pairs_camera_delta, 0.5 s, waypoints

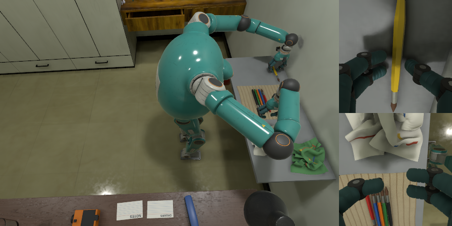R 512 15 1000, 3 53 85, -100 3 2, 26, tips 0 -23 129, 12 21 131, -12 21 130. L 727 -301 1318, 6 55 84, 100 -5 -3, 24, tips 0 21 146, 12 -20 146, -12 -20 147. Base. Camera 1840, -5 -53 -85

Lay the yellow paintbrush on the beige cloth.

R: grip=+1 thumb thumb_x=+0 thumb_y=+0 thumb_z=-1 index index_x=+0 index_y=+0 index_z=+0 middle middle_x=+0 middle_y=+0 middle_z=+0 | L: position x=-14 y=+1 z=+0 rotation rx=+0.0 ry=+0.0 rz=+0.1 grip=-1 thumb thumb_x=+0 thumb_y=+0 thumb_z=+0 index index_x=+0 index_y=+0 index_z=+0 middle middle_x=+0 middle_y=+1 middle_z=+0
